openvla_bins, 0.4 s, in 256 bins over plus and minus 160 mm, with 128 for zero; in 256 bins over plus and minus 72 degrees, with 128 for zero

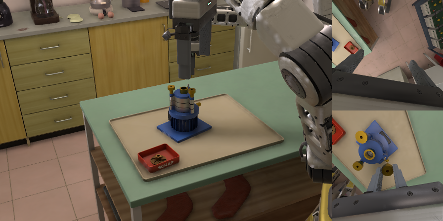R 90 -150 1446, 4 87 49, -13 -48 87, 26. L 55 -95 732, 3 87 49, -37 46 -81, 110. Base. Camera 804, -3 -87 -49

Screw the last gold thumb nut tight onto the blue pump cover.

123 140 129 127 122 125 37 128 128 128 128 128 128 255 128 128 128
